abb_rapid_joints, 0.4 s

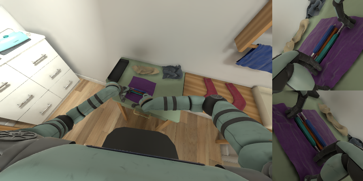R joints 57 25 -87 102 47 -100 132, 392 -9 780, -3 1 -100, 100 -3 -3, 33, tips 13 16 105, 18 63 106, 3 62 106. L joints 20 31 -35 104 45 -73 39, 437 133 780, -4 0 -100, -89 46 4, 35, tips 12 -15 104, 18 -63 106, 3 -63 106. Torso joints 288. Base. Camera 106 10 1401, 52 8 -85, 13 -99 -1
T_ROB_R: MoveAbsJ [56.6,24.7,-87.0,102.0,47.0,-99.6,131.7], vmax, fine, tool0;
T_ROB_R: g_MoveTo 33.4;
T_ROB_R: Set_thumb [13.0,16.4,104.9];
T_ROB_R: Set_index [17.5,62.8,105.6];
T_ROB_R: Set_middle [3.1,62.0,105.7];
T_ROB_L: MoveAbsJ [19.5,31.0,-35.4,104.1,44.6,-73.5,38.6], vmax, fine, tool0;
T_ROB_L: g_MoveTo 35.0;
T_ROB_L: Set_thumb [11.9,-15.1,104.2];
T_ROB_L: Set_index [18.1,-62.7,105.7];
T_ROB_L: Set_middle [3.2,-62.7,105.8];
Set_torso [287.7];
Set_base [0.0,0.0,0.0];

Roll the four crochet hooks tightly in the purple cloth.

T_ROB_R: MoveAbsJ [55.8,24.0,-87.6,100.2,45.4,-97.8,131.2], vmax, fine, tool0;
T_ROB_R: Set_thumb [13.2,16.5,104.9];
T_ROB_R: Set_index [17.6,62.9,105.7];
T_ROB_R: Set_middle [3.1,62.2,105.7];
T_ROB_L: MoveAbsJ [19.3,30.5,-35.9,102.2,43.4,-71.3,37.4], vmax, fine, tool0;
T_ROB_L: g_MoveTo 34.5;
T_ROB_L: Set_thumb [12.1,-15.3,104.2];
T_ROB_L: Set_index [17.6,-62.8,105.6];
T_ROB_L: Set_middle [3.3,-62.6,105.8];
